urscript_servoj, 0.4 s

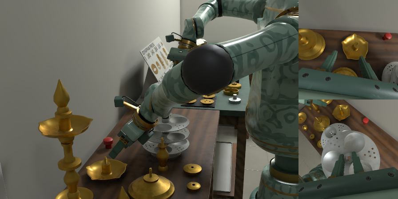R joints 100 49 -105 130 86 -59 -134, 404 -89 229, 27 45 -85, 85 -53 -1, 21. L joints 93 58 -121 117 44 -53 -88, 504 256 125, 61 -12 -78, -21 -98 -1, 60. Torso joints 389. Base. Camera 186 1117 593, 24 -91 -33, -97 -24 -4
servoj([1.7513, 0.8512, -1.8401, 2.2770, 1.4974, -1.0281, -2.3312]) # right
rq_move(205) # right
servoj([1.6307, 1.0060, -2.1068, 2.0338, 0.7643, -0.9187, -1.5335]) # left
rq_move(116) # left
set_torso([0.389])
set_base([0.000, 0.000, 0.0000])

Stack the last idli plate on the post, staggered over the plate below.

servoj([1.7613, 0.8306, -1.8290, 2.2687, 1.5164, -1.0264, -2.3483]) # right
rq_move(226) # right
servoj([1.5828, 1.0153, -2.0784, 1.9642, 0.7200, -0.9328, -1.4365]) # left
set_base([0.000, 0.000, 0.0001])
